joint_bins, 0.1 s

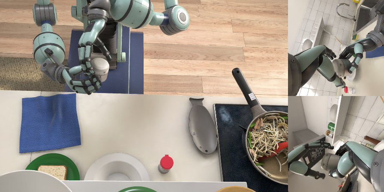R joints 28 0 -14 79 123 -42 -12, 612 34 230, -13 93 35, 95 1 32, 55, tips 16 13 124, 20 83 125, 4 83 125, -12 77 122. L joints 62 16 -55 116 5 -95 13, 600 42 264, 61 36 -70, -73 60 -33, 90, tips 15 5 124, 21 -99 125, 5 -99 126, -12 -99 122. Torso joints 414. Camera 1122 124 1112, -44 7 -90, 0 100 7

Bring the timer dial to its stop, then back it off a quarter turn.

128 128 128 128 128 128 128 106 128 128 128 128 128 128 128 128 128 128 128 128 131 121 126 120 123 115 137 238 128 128 128 128 128 128 128 128 128 128 128 128 128
